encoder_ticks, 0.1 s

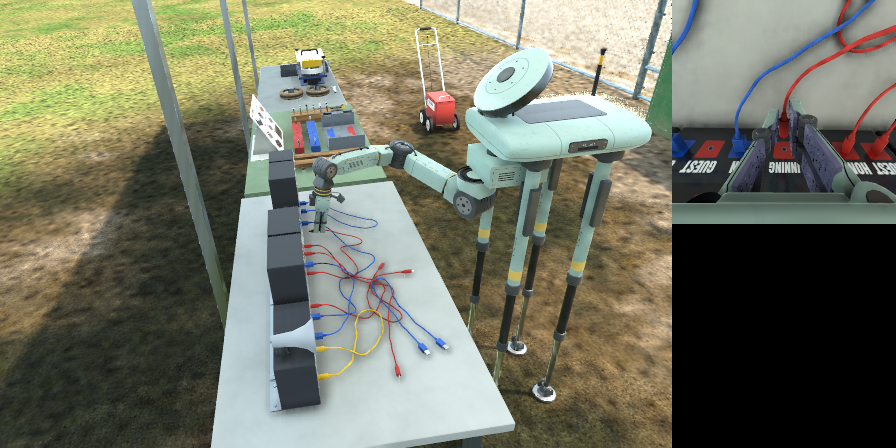R joints 61 102 -81 93 97 -89 33, 782 -119 884, 17 1 -98, -2 100 0, 12. Torso joints 572. Base. Camera 831 1345 1808, -7 -85 -53, -99 12 -7
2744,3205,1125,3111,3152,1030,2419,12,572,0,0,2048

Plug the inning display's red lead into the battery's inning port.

2742,3204,1124,3111,3149,1033,2419,0,572,0,0,2048
